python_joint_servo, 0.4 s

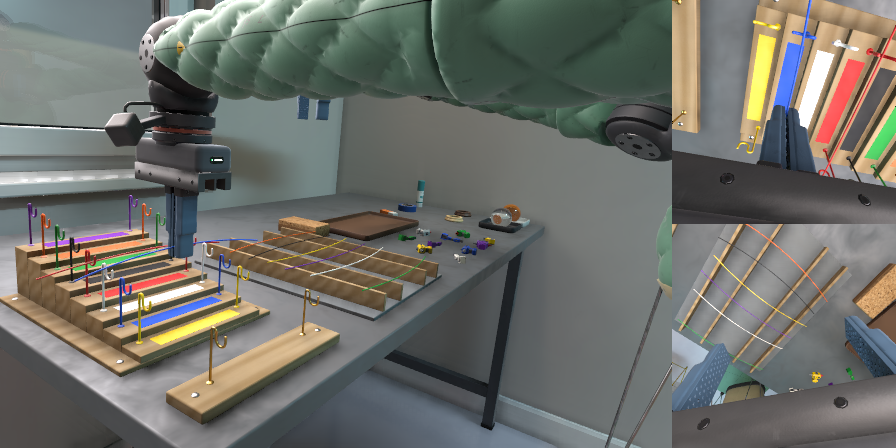R joints 122 74 -107 114 -77 99 -141, 646 -477 277, 0 0 -100, 0 -100 0, 110. L joints 91 3 -92 66 91 -88 100, 876 -205 104, 0 0 -100, 59 -81 0, 1. Torso joints 505. Camera 894 342 254, -35 -91 -20, -94 34 8
right.servo_j([2.123, 1.296, -1.873, 1.983, -1.353, 1.720, -2.460])
right.gripper.move(0.110)
left.servo_j([1.587, 0.047, -1.604, 1.160, 1.590, -1.540, 1.744])
left.gripper.move(0.001)
torso.move(0.505)

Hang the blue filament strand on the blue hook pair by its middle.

right.servo_j([2.122, 1.296, -1.873, 1.983, -1.353, 1.719, -2.460])
left.servo_j([1.555, 0.045, -1.618, 1.155, 1.566, -1.514, 1.743])
left.gripper.move(0.000)
